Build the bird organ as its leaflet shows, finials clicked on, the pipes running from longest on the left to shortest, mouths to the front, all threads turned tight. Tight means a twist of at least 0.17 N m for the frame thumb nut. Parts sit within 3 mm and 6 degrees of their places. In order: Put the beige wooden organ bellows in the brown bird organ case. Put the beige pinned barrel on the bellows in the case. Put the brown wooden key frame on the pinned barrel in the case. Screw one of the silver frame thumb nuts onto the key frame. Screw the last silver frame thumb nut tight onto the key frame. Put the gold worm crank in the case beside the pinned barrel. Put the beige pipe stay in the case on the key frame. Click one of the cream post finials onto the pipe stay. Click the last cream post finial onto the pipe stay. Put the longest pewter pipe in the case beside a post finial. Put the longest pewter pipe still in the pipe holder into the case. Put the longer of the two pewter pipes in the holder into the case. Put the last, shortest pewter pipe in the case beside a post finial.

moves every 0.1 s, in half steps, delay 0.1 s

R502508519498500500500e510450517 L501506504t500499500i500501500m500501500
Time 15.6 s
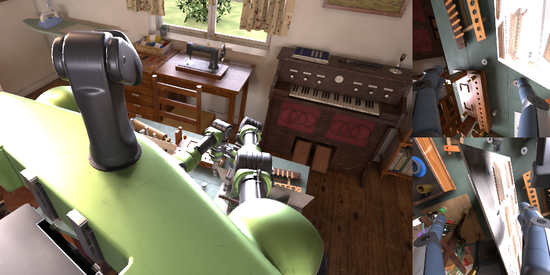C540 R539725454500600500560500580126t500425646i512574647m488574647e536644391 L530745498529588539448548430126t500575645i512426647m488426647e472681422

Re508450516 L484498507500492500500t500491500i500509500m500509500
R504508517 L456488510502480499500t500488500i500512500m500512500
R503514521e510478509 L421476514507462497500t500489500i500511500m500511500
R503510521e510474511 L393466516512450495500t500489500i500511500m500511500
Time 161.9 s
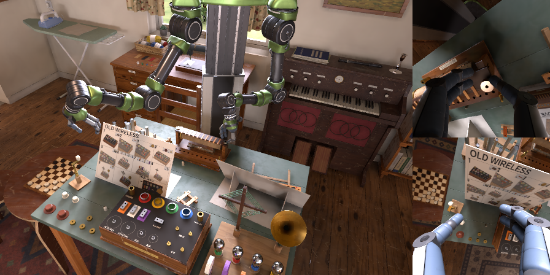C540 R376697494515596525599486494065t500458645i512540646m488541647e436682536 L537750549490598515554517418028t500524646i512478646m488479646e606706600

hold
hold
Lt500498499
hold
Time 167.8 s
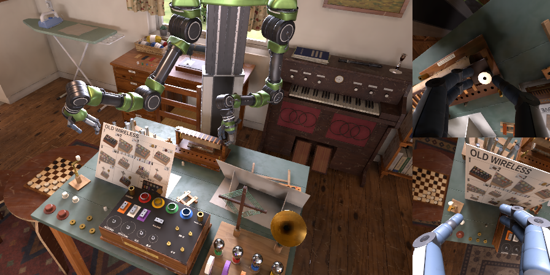C540 R376697494515596525599486494065t500458645i512540646m488541647e436682536 L534750546490598514554517418033t500528646i512478646m488479646e602707598

L462502514
L471504526t500497499
L483502535
L499502539t500498500
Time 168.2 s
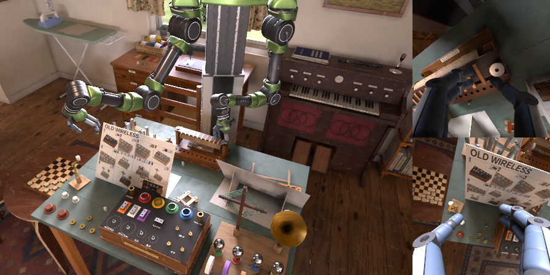C540 R376697494515596525599486494065t500458645i512540646m488541647e436682536 L528750548490599514554517417028t500524645i512478646m488479646e598707595

L514502538
L530504530
L541504518
L545504500
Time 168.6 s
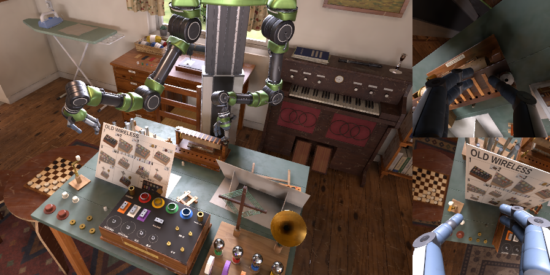C540 R376697494515596525599486494065t500458645i512540646m488541647e436682536 L530750554490599514553517417025t500520645i512478646m488479646e602707596

L541504485t500503500
L530504470t500505501
L516504461
L498504454t500507502
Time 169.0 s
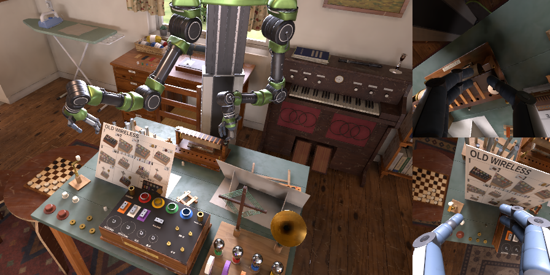C540 R376697494515596525599486494065t500458645i512540646m488541647e436682536 L537750553490598514554517417023t500519644i512478646m488479646e607706599

L482504455t500507502
L466504463500500500500t500506501
L456502477t500502500
L455502498t500499500
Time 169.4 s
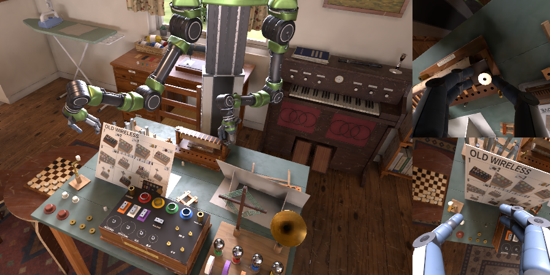C540 R376697494515596525599486494065t500458645i512540646m488541647e436682536 L534750546490598515554517418032t500527646i512478646m488479646e602707598

L460502513t500497499
L471502526t500496499
L483502535
L501502539t500498500
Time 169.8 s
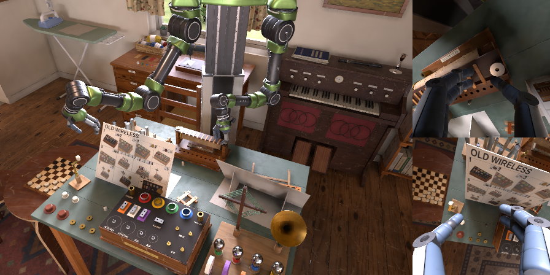C540 R376697494515596525599486494065t500458645i512540646m488541647e436682536 L528750548491599514554517418029t500524645i512478646m488479646e598707595

L514502536
L530504530
L541504518
L545504502
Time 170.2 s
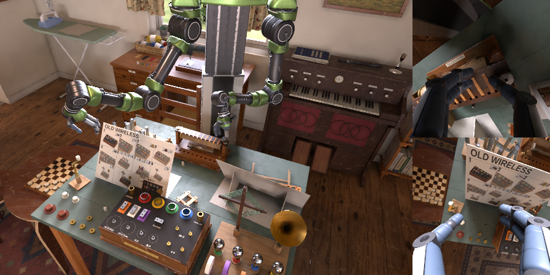C540 R376697494515596525599486494065t500458645i512540646m488541647e436682536 L530750554490599514554517417026t500521645i512478646m488479646e602707596

L543504485
L530504470t500504501
L516504459
L496504456t500504501
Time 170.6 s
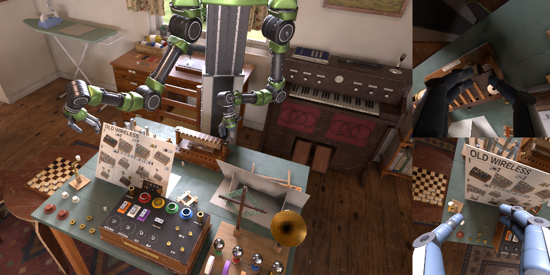C540 R376697494515596525599486494065t500458645i512540646m488541647e436682536 L537750552490598515554518418025t500521645i512478646m488479646e607706599

L483504457t500505501
L479502468
hold
Lt500499500
